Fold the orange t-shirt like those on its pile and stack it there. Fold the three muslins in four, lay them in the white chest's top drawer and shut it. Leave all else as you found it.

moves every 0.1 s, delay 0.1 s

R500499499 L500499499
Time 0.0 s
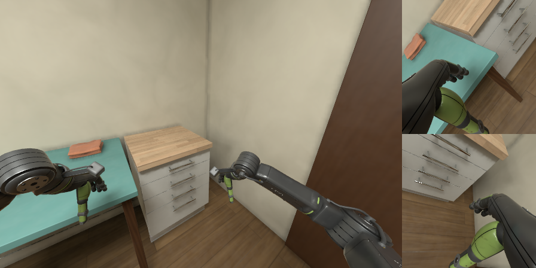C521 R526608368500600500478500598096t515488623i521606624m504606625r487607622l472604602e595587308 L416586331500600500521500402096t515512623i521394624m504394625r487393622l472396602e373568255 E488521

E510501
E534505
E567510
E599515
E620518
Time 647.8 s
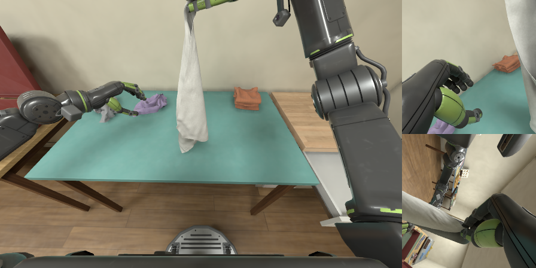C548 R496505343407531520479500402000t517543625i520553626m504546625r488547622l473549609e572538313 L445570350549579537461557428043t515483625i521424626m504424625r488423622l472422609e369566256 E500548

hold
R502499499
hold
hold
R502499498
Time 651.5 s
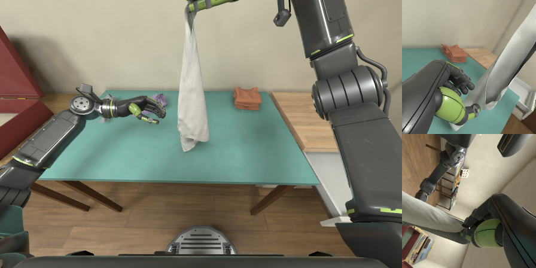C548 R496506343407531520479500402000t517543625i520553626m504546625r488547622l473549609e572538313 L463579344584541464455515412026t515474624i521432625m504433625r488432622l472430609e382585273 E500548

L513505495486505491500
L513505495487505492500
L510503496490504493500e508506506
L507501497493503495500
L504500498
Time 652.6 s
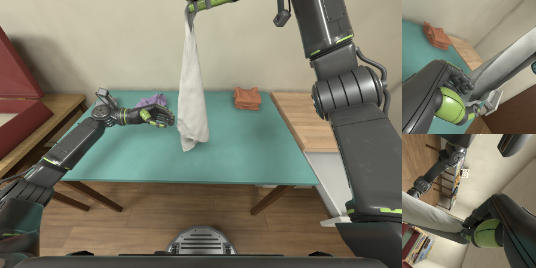C548 R496506343407531520479500402000t517543625i520553626m504546625r488547622l473549609e572539313 L469582342584514448447500415026t515474624i521432625m504433625r488432622l472430609e387591277 E500548

L511501492
L512501491
L511501491
L511501492
L511501492
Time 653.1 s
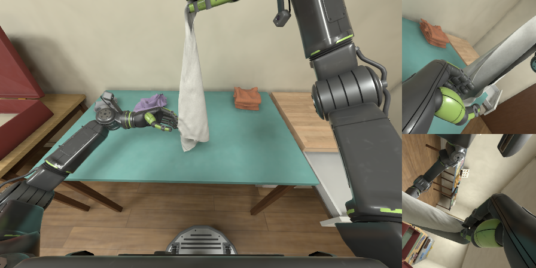C548 R496506343407531520479500402000t517543625i520553626m504546625r488547622l473549609e572539313 L475583338584514448447500415026t515474624i521432625m504433625r488432622l472430609e387592275 E500548

L512501491
L511500491
L509500494
L506500496
L503500497
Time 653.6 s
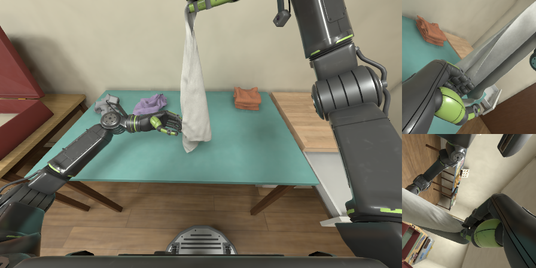C548 R496506343407531520479500402000t517543625i520553626m504546625r488547622l473549609e572539313 L480583334584514448447500415026t515474624i521432625m504433625r488432622l472430609e388593275 E500548

hold
hold
hold
hold
hold
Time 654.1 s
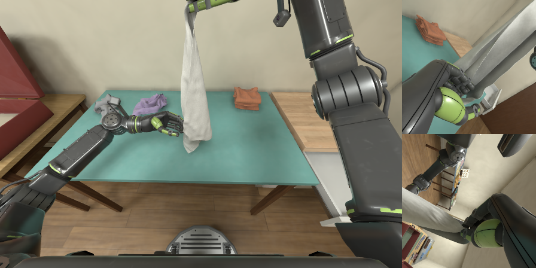C548 R496506343407531520479500402000t517543625i520553626m504546625r488547622l473549609e572539313 L481584333584514448447500415026t515474624i521432625m504433625r488432622l472430609e388594275 E500548

hold
hold
hold
hold
hold
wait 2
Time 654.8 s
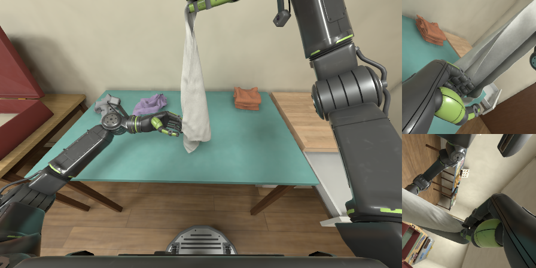C548 R496506343407531520479500402000t517543625i520553626m504546625r488547622l473549609e572539313 L481584333584514448447500415026t515474624i521432625m504433625r488432622l472430609e388594275 E500548

hold
hold
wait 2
L502499498500498500500
L502499497500496500500
L501499495500494500500
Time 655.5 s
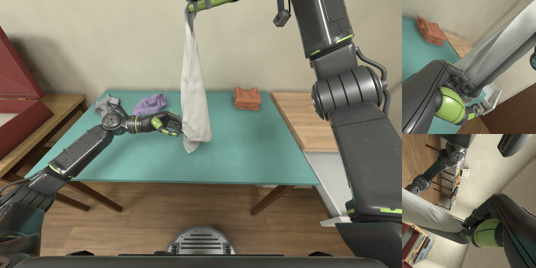C548 R496506343407531520479500402000t517543625i520553626m504546625r488547622l473549609e572539313 L481584333585514449448500414026t515474624i521432625m504433625r488432622l472430609e387593274 E500548

L501499494500492500500
L501499495500490500500
L502500495500490500500
L502500494500491500500
L502499494500491500500
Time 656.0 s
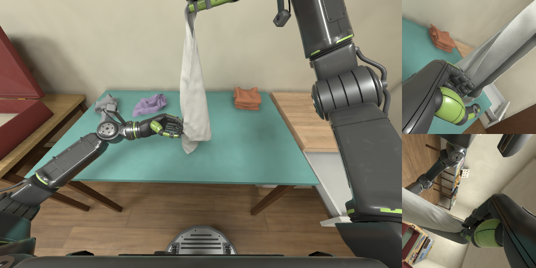C548 R496506343407531520479500402000t517543625i520553626m504546625r488547622l473549609e572539313 L482584332592514463462500407026t515474624i521432625m504433625r488432622l472430609e383592268 E500548

L502499495500491500500
L502499495500491500500e490487494
L502500495500491501500
L502499495500492500500
L502498495500494500500
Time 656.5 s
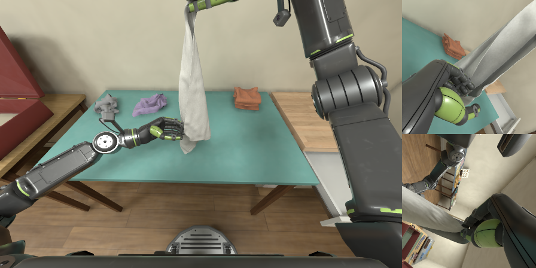C548 R496505343407531520479500402000t517543625i520553626m504546625r488547622l473549609e572538313 L483584330597514479479499402026t515474624i521432625m504433625r488432622l472430609e377585263 E500548

L502499496500495500500
hold
hold
hold
hold
hold
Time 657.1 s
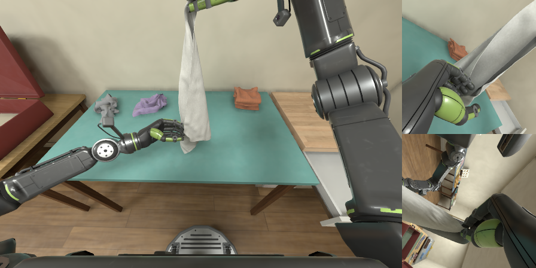C548 R496505343407531520479500402000t517543625i520553626m504546625r488547622l473549609e572538313 L483584329598514486486499401026t515474624i521432625m504433625r488432622l472430609e375580263 E500548

hold
L502499499
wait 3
Lr498504501l499505500
Lr499507498l500507499
Lr500507498l500507499
Lr501507498l501506499
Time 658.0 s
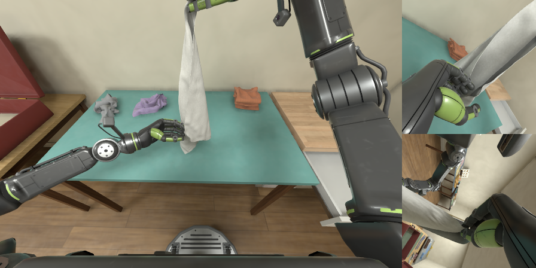C548 R496505343407531520479500402000t517543625i520553626m504546625r488547622l473549609e572538313 L483584329598514486486499401026t515474624i521432625m504433625r487434622l472432609e375580263 E500548

Lr501507497l501506499
Lr501507497l502506498
Lr501507497l502506498
Lr501506497l502506498
Lr501506497l502506498
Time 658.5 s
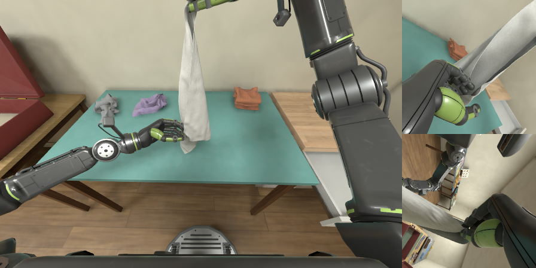C548 R496505343407531520479500402000t517543625i520553626m504546625r488547622l473549609e572538313 L483584329598514486486499401026t515474624i521432625m504433625r488446617l474443606e375580263 E500548

Lr501506496l502505498
Lr500506496l502505497
Lr500506496l502505497
Lr501506496l502505497
Lr501506496l502505497
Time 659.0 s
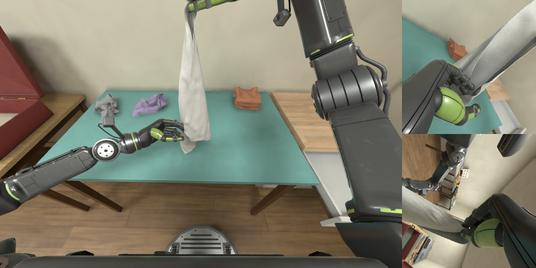C548 R496505343407531520479500402000t517543625i520553626m504546625r488547622l473549609e572538313 L483584329598514486486499401026t515474624i521432625m504433625r489456612l477452603e375580263 E500548

Lr501505496l502505497
Lr500505495l502505497
Lr500505495l502505497
Lr501505495l502504496
Lr501505495l502504496
